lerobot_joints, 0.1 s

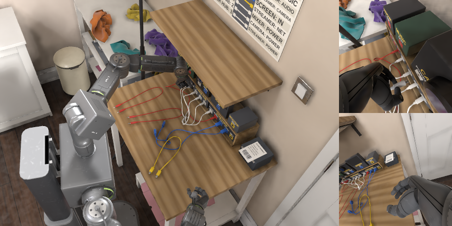R joints 92 75 -102 129 95 -31 80, 429 -124 192, -21 86 -47, 91 0 -41, 23, tips 12 22 105, 20 57 105, 5 57 106, -8 34 56, -18 33 50. L joints 91 65 -99 72 82 -69 130, 590 480 115, 49 -40 -77, 26 -78 57, 2, tips 15 -28 90, 16 -46 92, 6 -38 53, -9 -36 47, -18 -36 43. Torso joints 668. Base. Camera 160 -640 1395, 17 60 -78, 97 -23 4
{"right_j1.pos": 92.4, "right_j2.pos": 74.8, "right_j3.pos": -101.7, "right_j4.pos": 128.7, "right_j5.pos": 94.9, "right_j6.pos": -30.9, "right_j7.pos": 80.0, "right_grip.pos": 28, "right_thumb_x.pos": 12.3, "right_thumb_y.pos": 21.7, "right_thumb_z.pos": 104.7, "right_index_x.pos": 19.7, "right_index_y.pos": 57.0, "right_index_z.pos": 105.3, "right_middle_x.pos": 4.8, "right_middle_y.pos": 57.0, "right_middle_z.pos": 105.8, "right_ring_x.pos": -8.2, "right_ring_y.pos": 33.8, "right_ring_z.pos": 55.5, "right_little_x.pos": -17.9, "right_little_y.pos": 33.0, "right_little_z.pos": 49.8, "left_j1.pos": 90.5, "left_j2.pos": 65.0, "left_j3.pos": -99.1, "left_j4.pos": 72.5, "left_j5.pos": 81.9, "left_j6.pos": -69.3, "left_j7.pos": 130.4, "left_grip.pos": 2, "left_thumb_x.pos": 15.2, "left_thumb_y.pos": -27.8, "left_thumb_z.pos": 90.3, "left_index_x.pos": 15.5, "left_index_y.pos": -46.4, "left_index_z.pos": 91.7, "left_middle_x.pos": 5.6, "left_middle_y.pos": -37.6, "left_middle_z.pos": 52.9, "left_ring_x.pos": -8.6, "left_ring_y.pos": -36.0, "left_ring_z.pos": 47.2, "left_little_x.pos": -18.5, "left_little_y.pos": -35.5, "left_little_z.pos": 43.0, "t1.pos": 668.0, "forward.pos": 0.0, "left.pos": 0.0, "turn_left.pos": 0.0}

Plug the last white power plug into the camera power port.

{"right_j1.pos": 92.4, "right_j2.pos": 74.9, "right_j3.pos": -101.7, "right_j4.pos": 128.8, "right_j5.pos": 94.9, "right_j6.pos": -30.9, "right_j7.pos": 80.0, "right_grip.pos": 28, "right_thumb_x.pos": 12.3, "right_thumb_y.pos": 21.8, "right_thumb_z.pos": 104.7, "right_index_x.pos": 19.7, "right_index_y.pos": 56.3, "right_index_z.pos": 105.3, "right_middle_x.pos": 4.8, "right_middle_y.pos": 57.1, "right_middle_z.pos": 105.7, "right_ring_x.pos": -8.2, "right_ring_y.pos": 34.0, "right_ring_z.pos": 55.1, "right_little_x.pos": -17.7, "right_little_y.pos": 33.0, "right_little_z.pos": 49.9, "left_j1.pos": 89.2, "left_j2.pos": 60.8, "left_j3.pos": -98.5, "left_j4.pos": 65.0, "left_j5.pos": 82.8, "left_j6.pos": -68.2, "left_j7.pos": 127.5, "left_grip.pos": 0, "left_thumb_x.pos": 16.3, "left_thumb_y.pos": -38.8, "left_thumb_z.pos": 85.3, "left_index_x.pos": 17.9, "left_index_y.pos": -35.8, "left_index_z.pos": 85.0, "left_middle_x.pos": 5.6, "left_middle_y.pos": -37.7, "left_middle_z.pos": 52.8, "left_ring_x.pos": -9.0, "left_ring_y.pos": -35.5, "left_ring_z.pos": 46.7, "left_little_x.pos": -18.2, "left_little_y.pos": -35.6, "left_little_z.pos": 43.0, "t1.pos": 668.0, "forward.pos": 0.1, "left.pos": 0.1, "turn_left.pos": 0.0}
